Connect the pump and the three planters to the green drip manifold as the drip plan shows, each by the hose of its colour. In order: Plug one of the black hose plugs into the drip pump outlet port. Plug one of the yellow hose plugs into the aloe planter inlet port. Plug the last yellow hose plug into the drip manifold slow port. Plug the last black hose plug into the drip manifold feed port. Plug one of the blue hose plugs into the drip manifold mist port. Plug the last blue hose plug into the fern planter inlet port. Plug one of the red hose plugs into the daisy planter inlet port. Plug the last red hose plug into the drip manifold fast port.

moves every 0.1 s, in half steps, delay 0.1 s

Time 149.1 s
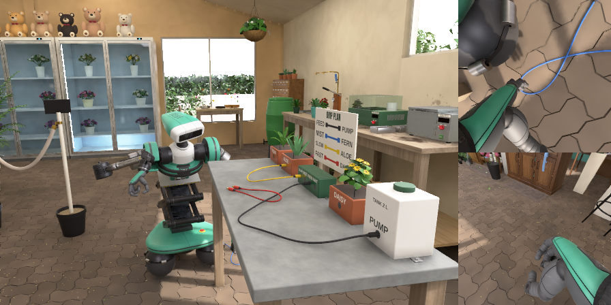C511 R379639656533589469412518457013t517527607i517567608m506543575r490540566l479539560e309615709 L521791805578562503562422499096t515536606i521370607m504370608r488369605l469375583e519660796

L524502485508536499500
L522504484508538499500e498502496
L519502483506536499500
L516502487508536499500
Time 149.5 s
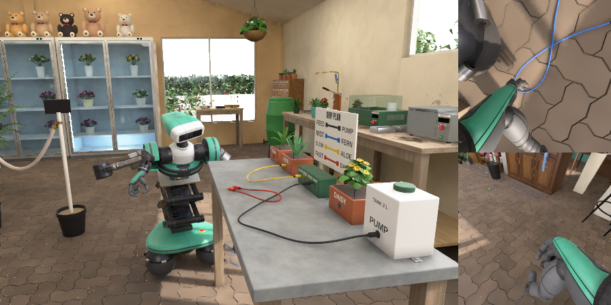C511 R379639656533589469412518457013t517527607i517567608m506543575r490540566l479539560e309616709 L524791801577562487559422481096t515536606i521370607m504370608r488369605l469375583e519661795

L513504484508536499500e497502497
L511504485509536501500e496502500
L508504483507536501500e496502502
L505504481507536501500e496502500
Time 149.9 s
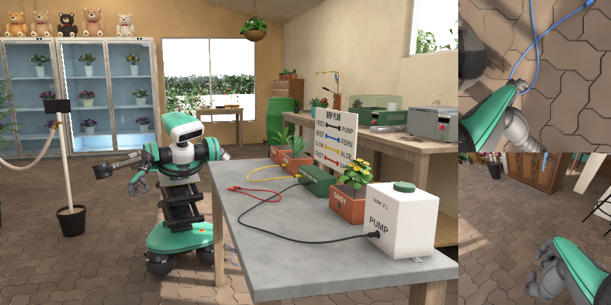C511 R379638656533589469412518457013t517527607i517567608m506543575r490540566l479539560e309615709 L527792797572563471551423462096t515536606i521370607m504370608r488369605l469375583e518661794

L500506485509536501500e494506496
L499506483509536501500e496504495
L497506482507536501500e497504497
L495506483507536501500e496504495
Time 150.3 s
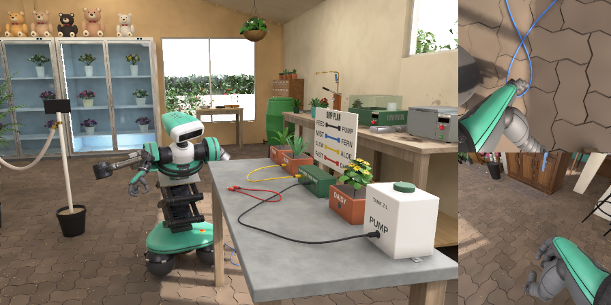C511 R379639656533589469412518457013t517527607i517567608m506543575r490540566l479539560e309616709 L526794793562566457540426445096t515536606i521370607m504370608r488369605l469375583e517662793

L490506482507536501500e494504496
L488506481507536501500e495504498
L484506483508534503500e494504496
L482508484508534503500e493504494
